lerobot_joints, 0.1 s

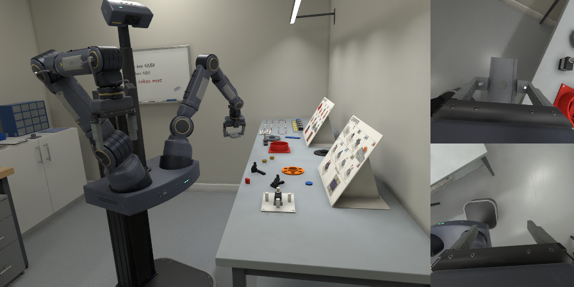R joints -4 -18 -8 105 -23 91 -4, 269 -342 329, 0 0 -100, 0 -100 0, 110. L joints 43 15 -38 103 -29 35 78, 90 663 118, -29 32 -90, 74 68 0, 103. Torso joints 498. Base. Camera 949 -885 511, -53 81 -25, 85 53 -6
{"right_j1.pos": -4.2, "right_j2.pos": -17.7, "right_j3.pos": -8.4, "right_j4.pos": 105.4, "right_j5.pos": -22.6, "right_j6.pos": 90.7, "right_j7.pos": -4.4, "right_grip.pos": 100, "left_j1.pos": 42.9, "left_j2.pos": 14.7, "left_j3.pos": -37.8, "left_j4.pos": 102.5, "left_j5.pos": -28.7, "left_j6.pos": 34.6, "left_j7.pos": 78.1, "left_grip.pos": 94, "t1.pos": 497.7, "forward.pos": 0.0, "left.pos": 0.0, "turn_left.pos": 0.0}

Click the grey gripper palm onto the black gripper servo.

{"right_j1.pos": -4.2, "right_j2.pos": -17.7, "right_j3.pos": -8.4, "right_j4.pos": 105.4, "right_j5.pos": -22.5, "right_j6.pos": 90.7, "right_j7.pos": -4.4, "right_grip.pos": 100, "left_j1.pos": 29.9, "left_j2.pos": 11.0, "left_j3.pos": -39.8, "left_j4.pos": 110.2, "left_j5.pos": -39.1, "left_j6.pos": 37.2, "left_j7.pos": 93.0, "left_grip.pos": 85, "t1.pos": 497.8, "forward.pos": 0.0, "left.pos": -0.1, "turn_left.pos": 0.0}
